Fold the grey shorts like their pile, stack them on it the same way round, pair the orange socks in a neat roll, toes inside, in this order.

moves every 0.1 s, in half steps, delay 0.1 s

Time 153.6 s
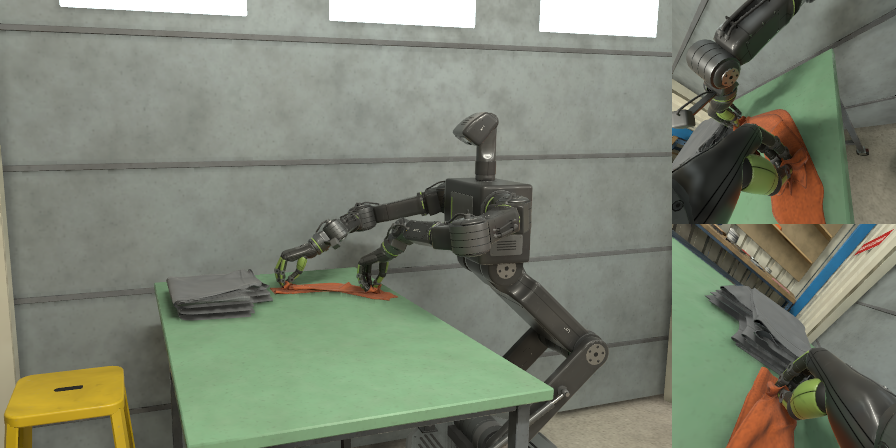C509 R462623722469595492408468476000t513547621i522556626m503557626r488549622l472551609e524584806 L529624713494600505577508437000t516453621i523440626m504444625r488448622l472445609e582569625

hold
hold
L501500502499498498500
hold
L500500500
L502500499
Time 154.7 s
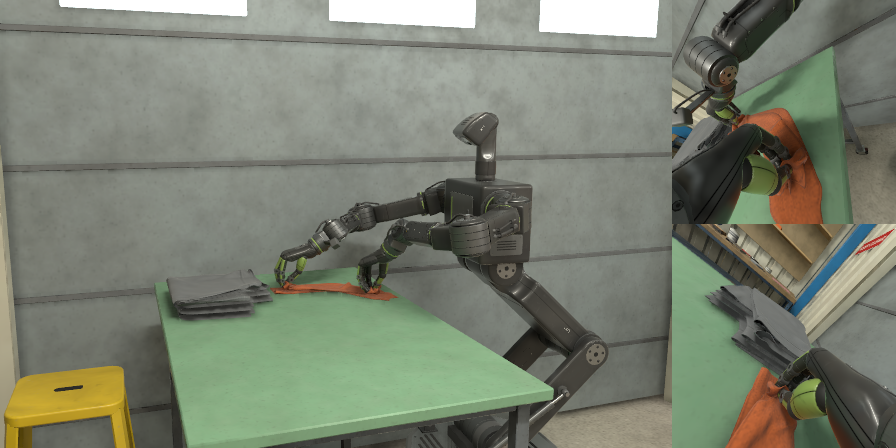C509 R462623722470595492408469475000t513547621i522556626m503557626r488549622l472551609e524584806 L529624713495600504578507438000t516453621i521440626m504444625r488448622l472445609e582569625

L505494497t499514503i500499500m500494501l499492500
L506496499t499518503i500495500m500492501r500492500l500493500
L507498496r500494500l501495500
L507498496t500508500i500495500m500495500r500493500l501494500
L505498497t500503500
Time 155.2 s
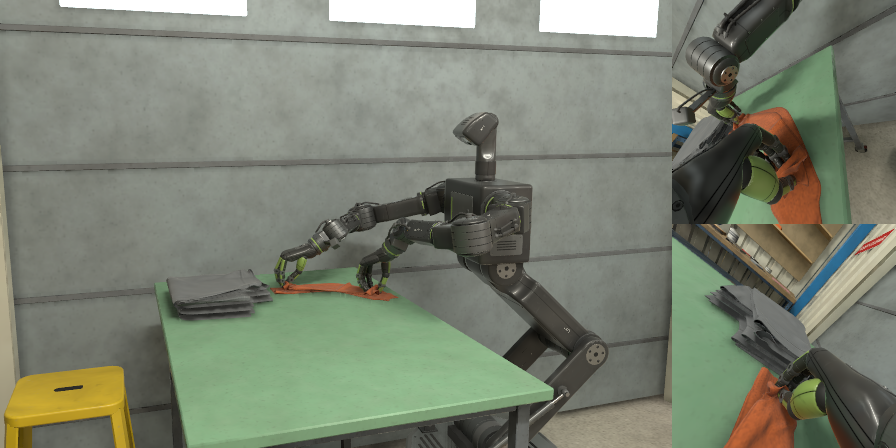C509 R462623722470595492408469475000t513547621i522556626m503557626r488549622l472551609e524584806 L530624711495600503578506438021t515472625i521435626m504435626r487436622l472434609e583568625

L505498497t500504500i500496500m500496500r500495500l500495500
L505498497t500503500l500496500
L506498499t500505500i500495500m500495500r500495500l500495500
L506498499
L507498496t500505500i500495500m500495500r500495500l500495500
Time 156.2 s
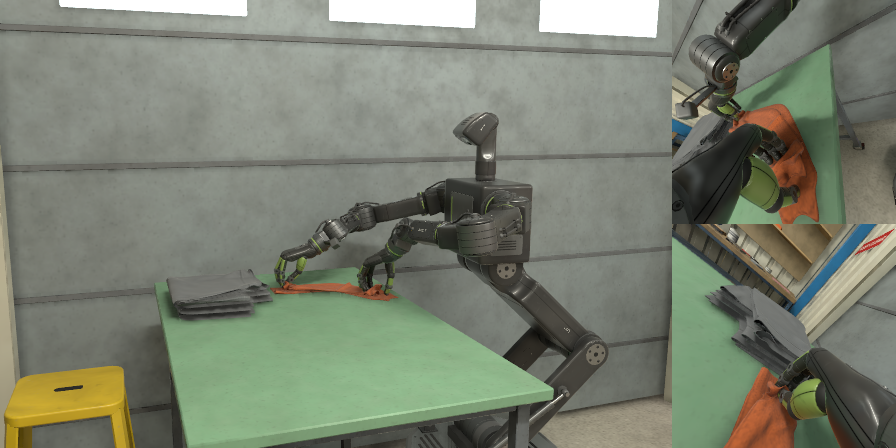C509 R462623722470595492408469475000t513547621i522556626m503557626r488549622l472551609e524584806 L533624709496600503578505438046t515484624i521423626m504423626r487422622l472420610e586568623

L505498497t500505500i500495500m500495500r500495500l500495500
L505498497
L505498497
hold
hold
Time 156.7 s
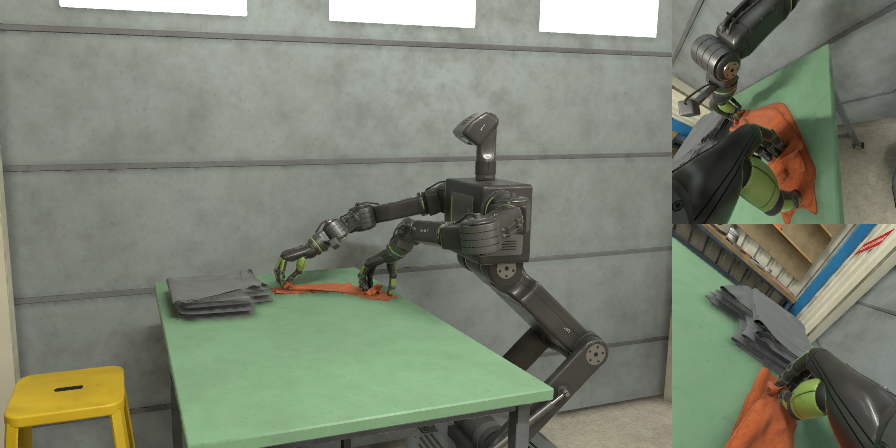C509 R462623722470595492408469475000t513547621i522556626m503557626r488549622l472551609e524584806 L533624708496600503578505438057t514489624i521417626m504417626r487416622l472414610e587568622

hold
L501492502t501499500i500501500m500501500r500501500l500501500
L502484503t501498500r500505500l500505500
L502480503t501493500i500502500m500502500r500506500l500506500
L499482503501500502500t500498500i500503500m500503500r500502500l500502499
L499484503t500495500i500503500r500503500l500503499
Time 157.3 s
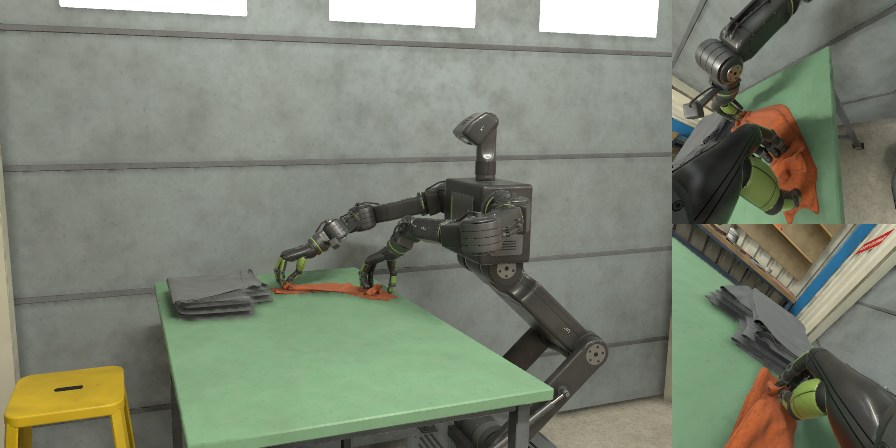C509 R462623722470595492408469475000t513547621i522556626m503557626r488549622l472551609e524584806 L533621708496600503578505438051t515485624i521419626m504419626r487421622l472420610e587567622

L499486503501502502500i500504500m500505500r500503500l500503500
L497492507501504502500m500502500
L495496510501504502500t501486498i499508499m500505499r500505500l500504500
L491496515501504502500t500496500i500505500m500505500r500506500l500505500
L490496518501504502500t499497500i500510500m500511500r500506500l500505500
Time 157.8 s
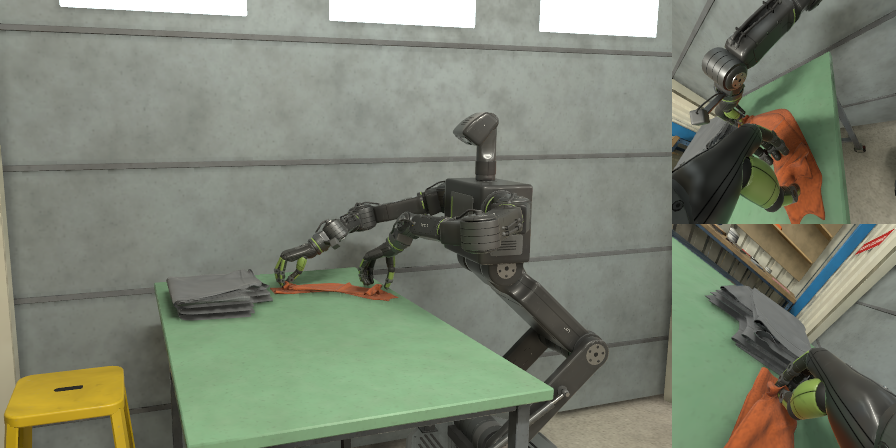C509 R462623722470595492408469475000t513547621i522556626m503557626r488549622l472551609e524584806 L532619709494600504576507436035t516475624i521427625m504425625r487426622l472425609e586566623

L491498515501504502500t499499501i500504500m500505500r500506500l500505500
L493498511501504502500i500505500m500505500r500505500l500505500
R503498501 L497502507t500496500i500503500m500503500
L500506504t500494498i500504499m500503499
L501510502t501487496i500508498m500505498
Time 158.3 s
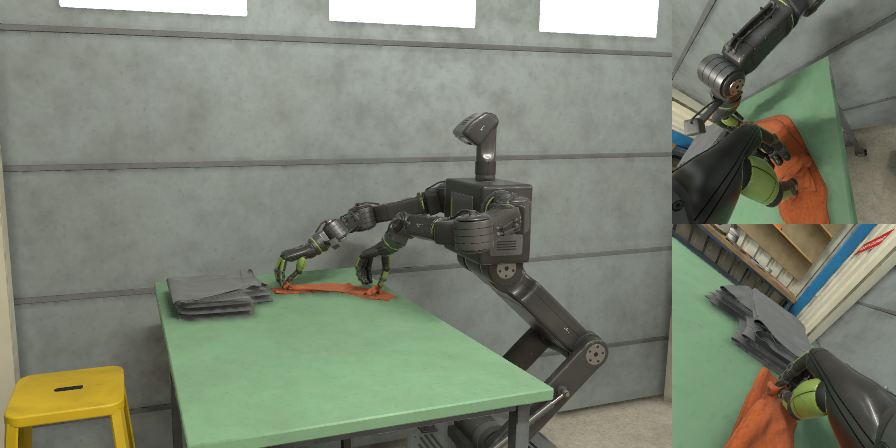C509 R462623722470595492408469475000t513547621i522556626m503557626r488549622l472551609e524584806 L530619712494600505574508434023t515472624i521434625m504434625r487434622l472432609e583567624

L501512502t500498500i500501500m500501500
L503514501t500496499i500502500m500501500
L503512501t501493498i500503499m500502500r500506500l500506500
Lt500505502i500497501m500499501r500500499l500501500
L501502502r500499500
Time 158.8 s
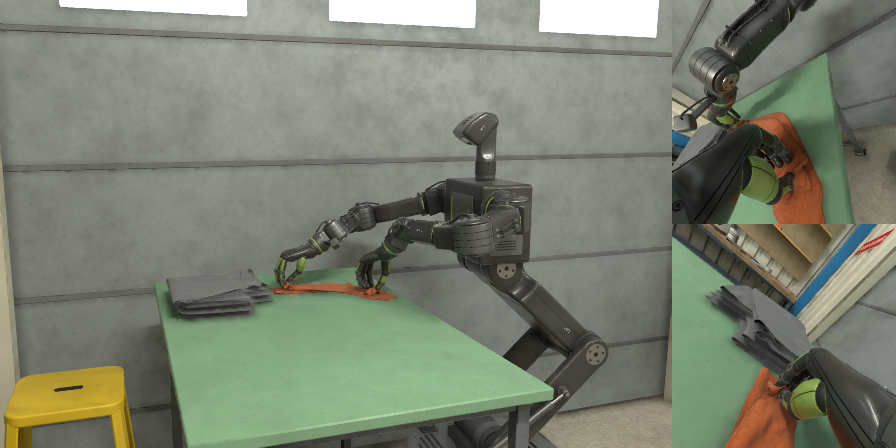C509 R462623722470595492408469475000t513547621i522556626m503557626r488549622l472551609e524584806 L530623712493600505574509434008t516462622i521440624m504437624r487437622l472435609e583569624

L501500502r500497500
hold
Lt500501500
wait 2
L501500502500502500500
L501502502
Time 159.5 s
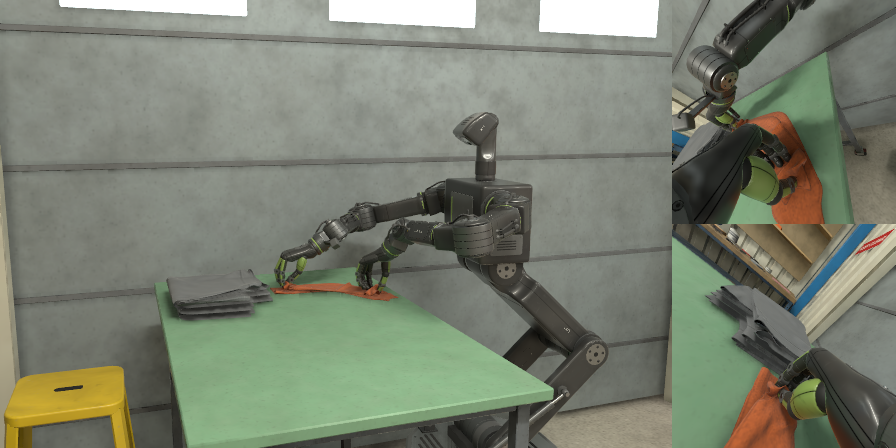C509 R462623722470595492408469475000t513547621i522556626m503557626r488549622l472551609e524584806 L530623712493600506574509433020t515471625i521435626m504435626r487435622l472433609e583569624

L503504501
L501504502
L501502502
L501502502
L501504502
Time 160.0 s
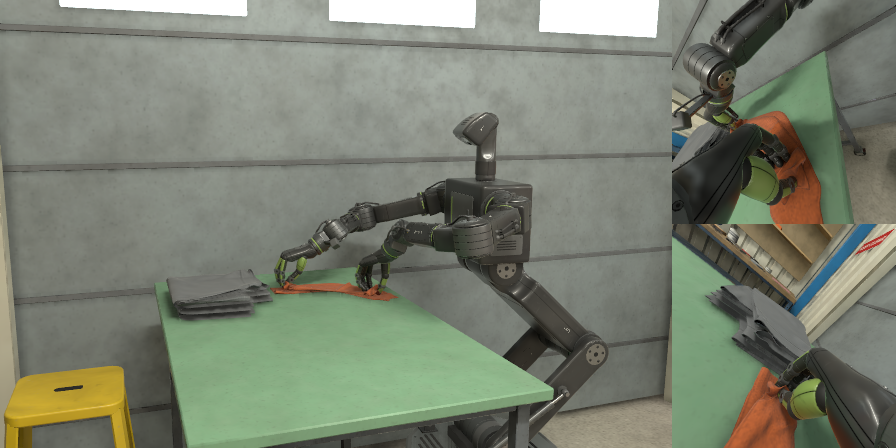C509 R462623722470595492408469475000t513547621i522556626m503557626r488549622l472551609e524584806 L530624713494600506574509433021t515471625i521435626m504435626r487435622l472433609e583570625

L501504502
hold
L502504499t500503500i500498500m500498500r500498500l501497500
L503502498t500504500
L505502497499502498500t499507500i500496500m500496500r500496500l500496500
L505502497
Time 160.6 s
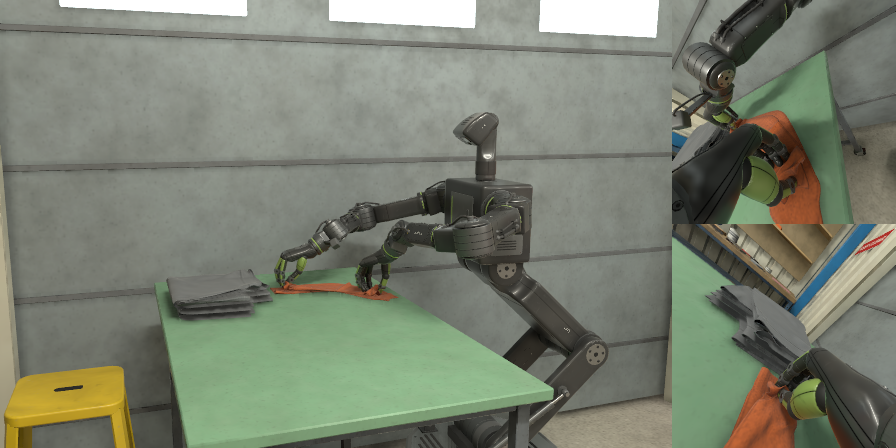C509 R462623722470595492408469475000t513547621i522556626m503557626r488549622l472551609e524584806 L530625712494600505573508432024t515472624i521433626m504433625r487432622l473430609e583570624

L505504497t499510500i500496500m500495500r500496500l500496500
L507502496t500509500i500497500
L507502496499502498500t500511500i500496500m500496500r500496500l500496500
L506504494t500510501
L504504495499500498500t500511501i500496500m500496500r500496500l500496500
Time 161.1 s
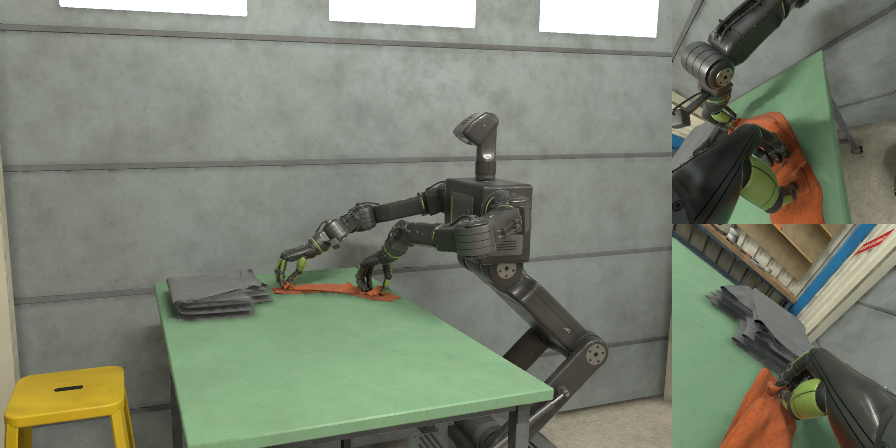C509 R462623722470595492408469475000t513547621i522556626m503557626r488549622l472551609e524584806 L531625711495600505573507432038t515480623i521427626m504427625r487426622l472424609e584569624

L507502496t500510501
L507504496t501512500i500495500m500495500r500496500l500496500
L507504496497502499500i500497500m500497500
L507504496t501510500i500496500m500496500r500496500l500496500
L507502496
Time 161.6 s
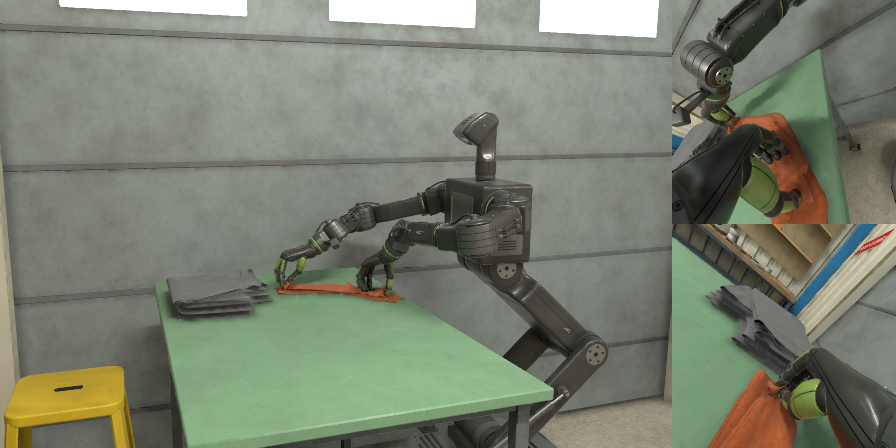C509 R462623722470595492408469475000t513547621i522556626m503557626r488549622l472551609e524584806 L532625710496600503572505431053t515490624i521422626m504422625r487421622l472419609e585569623

L507502496t501508500i500496500m500496500r500496500l500496500
L507504496499502498500t501506500
L507504496t501506500i500495500m500496500r500496500l500497500
L504504495l500497500
L506504494t500506500i500495500m500495500r500496500l501498500
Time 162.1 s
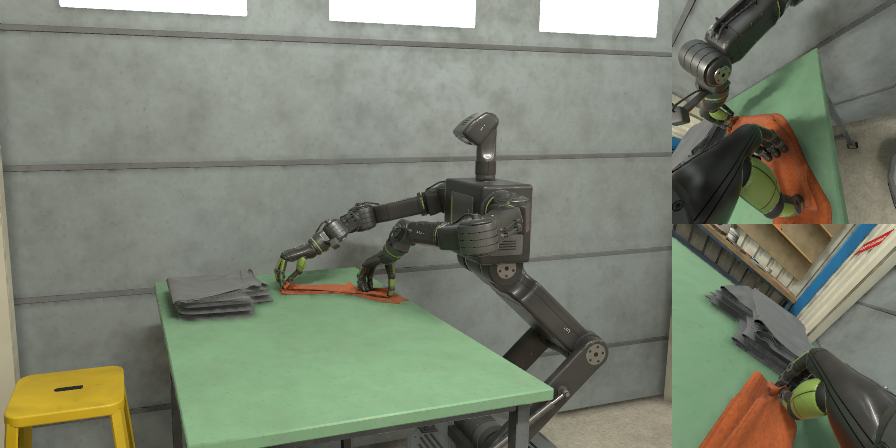C509 R462623722470595492408469475000t513547621i522556626m503557626r488549622l472551609e524584806 L533625709497600503572504430064t516495624i521416626m504417625r487416622l472413609e586568623

L506502494499500498500i500497500r500497500l501498500
L507504496t500504500l500498500
Lt500502500
Lt500498501i500501500m500501500r500506500l500506500
Lt500492501i500503500m500502500
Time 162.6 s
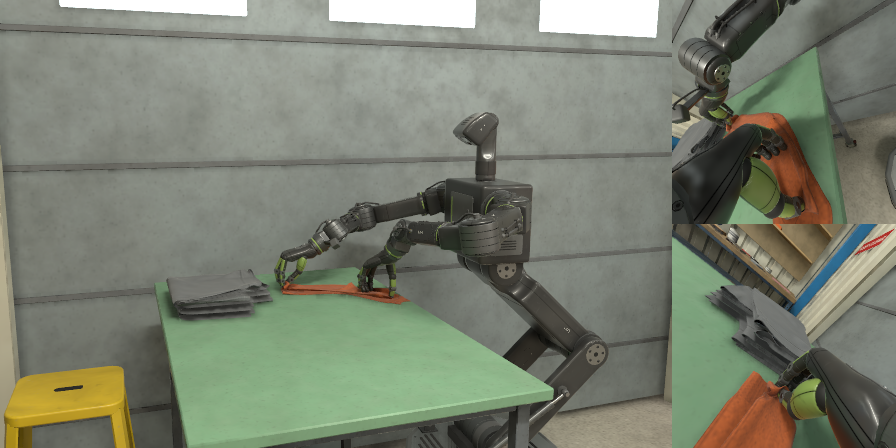C509 R462623722470595492408469475000t513547621i522556626m503557626r488549622l472551609e524584806 L533625708498600502572503430068t515497624i521413626m504414625r487415622l473413610e586568622

Lt500488500i500505500m500503500
Lt501487500i500505500
Lt501491500i500504500m500503500r500502500l500502500
Li500504500m500504500r500504500l500504500
Lm500505500r500505500l500505500
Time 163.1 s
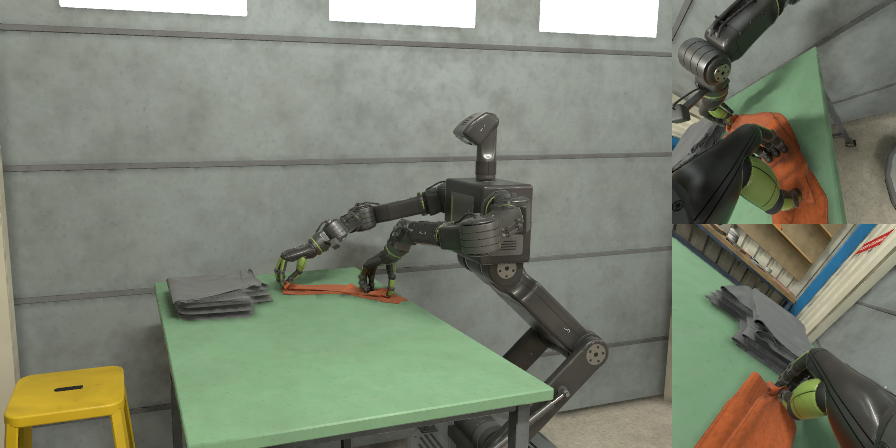C509 R462623722470595492408469475000t513547621i522556626m503557626r488549622l472551609e524584806 L534625708498600502572503430053t515487625i521420626m504418625r487421622l473419609e586568622

Li500503500r500505500l500504500
Lm500503500r500504500l500504500
hold
Li500502500m500502500r500502500l500502500
Lr500502500l500502500
Lt500498500m500502500
R508494498501502497500e497490495
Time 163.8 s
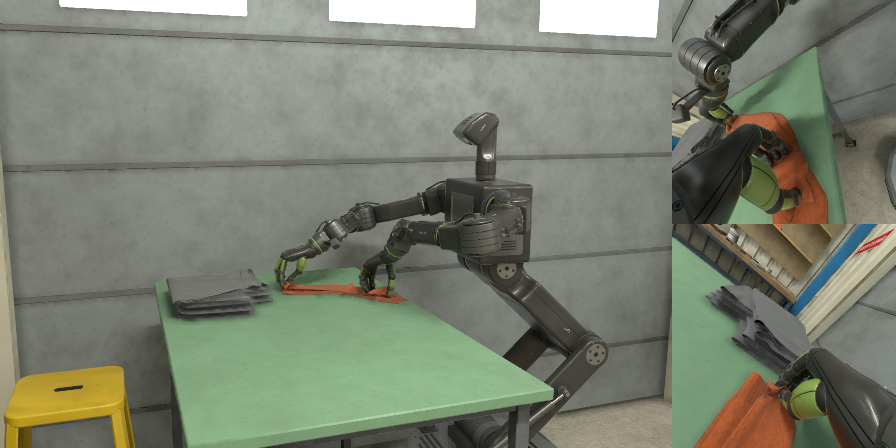C509 R462623722470595492408469475000t513547621i522556626m503557626r488549622l472551609e524584806 L533625708498600502572503430048t515486625i521423626m504423625r487428622l473426609e586568622

R515492493500504496500 Lr500501500l500501500
R520490487501506494500
R523492488501506494500 Lm500501500
R523492488501508494500 Lr500501500l500501500
R520494490501508494500
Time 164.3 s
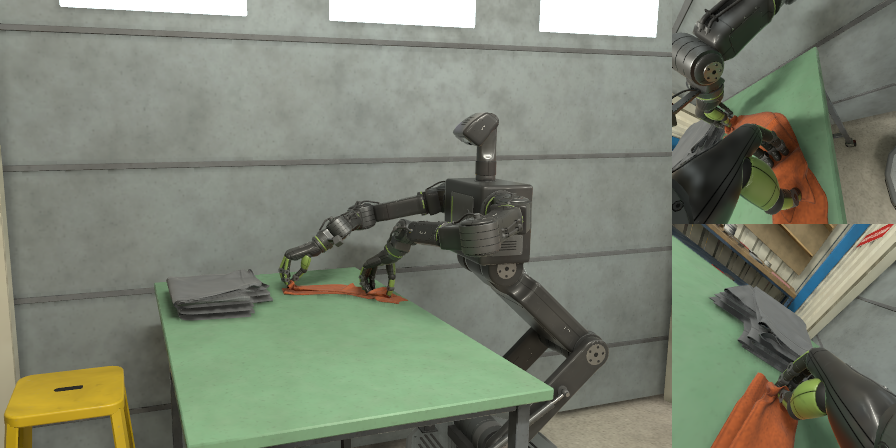C509 R467622719474596494406473481000t513547621i522556626m503557626r488549622l472551609e523582802 L533625708498600502572503430047t515486625i521423626m504424625r487429622l472427609e586568622

R518496491502508492500 Li500501500m500501500
R516500495502506492500
R515504493502504492500
R511506495500504493500 Lt500497500
R509508499500504493500
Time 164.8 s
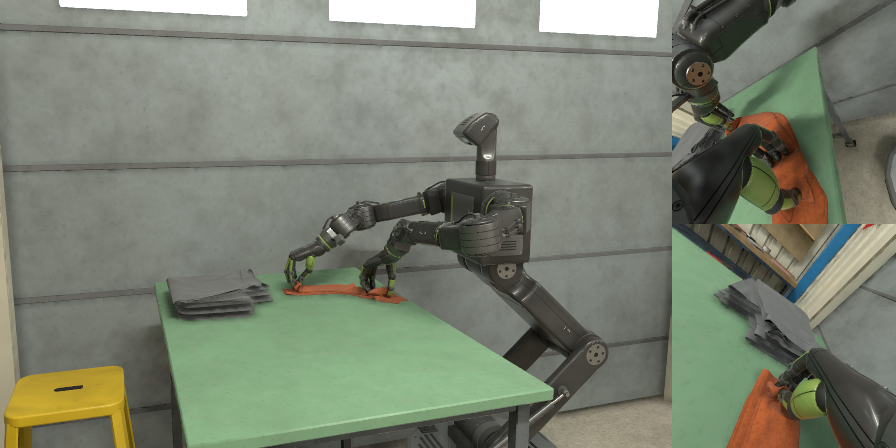C509 R472622717481598497403480485000t513547621i522556626m503557626r488549622l472551609e523582798 L534625708498600502572503430047t515486625i521424626m504425625r487430622l472427609e586568622

R506508501501504494500 Lr500501500l500501500
R503504501501502497500 Li500501500m500501500
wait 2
R501500502
L501502502
R501502502
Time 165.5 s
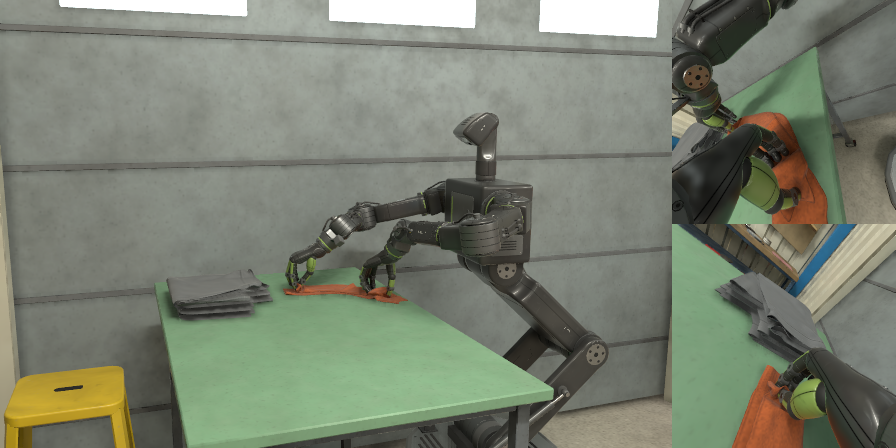C509 R472624717483599498402483487000t513547621i522556626m503557626r488549622l472551609e523583797 L534625708498600502572503430045t515485625i521425626m504425625r487430622l472428609e586568622

R501502502
R501502502 Lm500501500
R501502502 L501500502i500501500
Ll500501500
R501502502 L501502502t501497500r500501500
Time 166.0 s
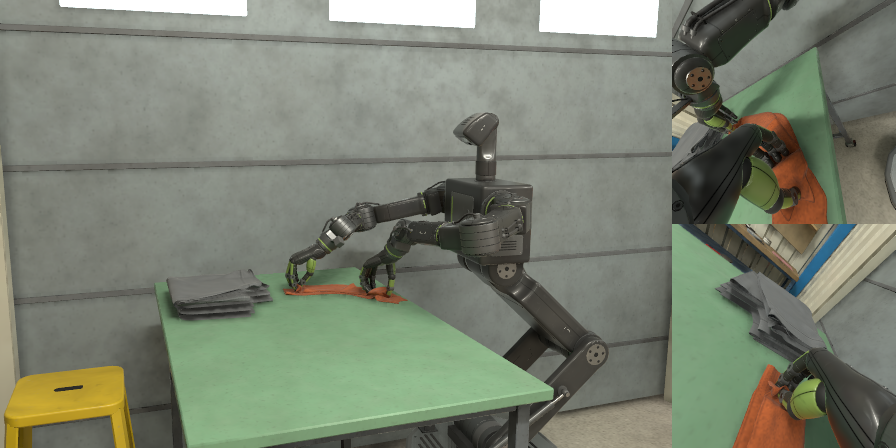C509 R472625717483599498402483487000t513547621i522556626m503557626r488549622l472551609e523583797 L533625708498600502572503430044t515485625i521425626m504426625r487431622l472429609e586568622

hold
L503502498502500503500t500501500i500497500m500497500r500496500l500496501
L506502494505500504500i500496500m500496500r500492500l500492500
R501502502 L507502493505500504500t500511500i500487500m500486500r500486501l500482499
L506502491505500504500t500505500i500495500m500495500r500491500l500490499
L506502491505500504500t500514500i500491500m500490500r500487499l501491499
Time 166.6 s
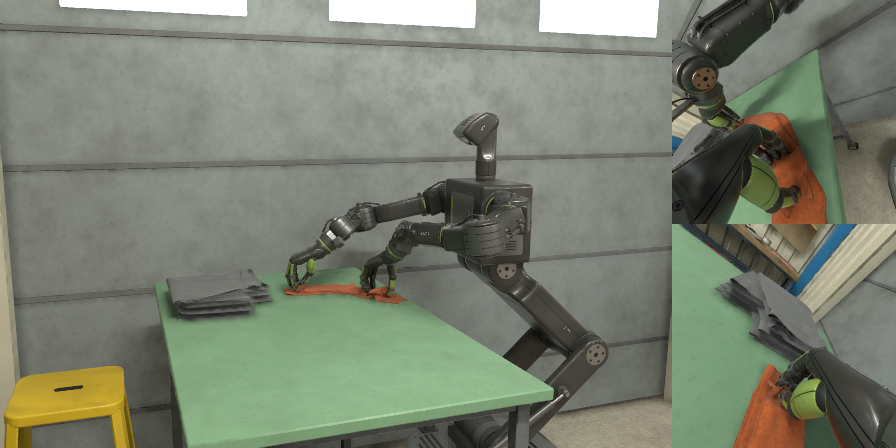C509 R472625717483599498402483487000t513547621i522556626m503557626r488549622l472551609e524583797 L534624707495600505571507430055t515487625i521417626m504417625r487420622l472415610e590569620

L506502491503500505500t500510500i500497500m500497500r500493499l500497500
L507502493502500503500t500514499i500494500m500494500r500493500l501497499
L507504493t501513499i500496500m500496500r500496500l500496499
L507504493t501511499
R501502502 L507504493t501509499i500497500m500497500r500497500l499495498
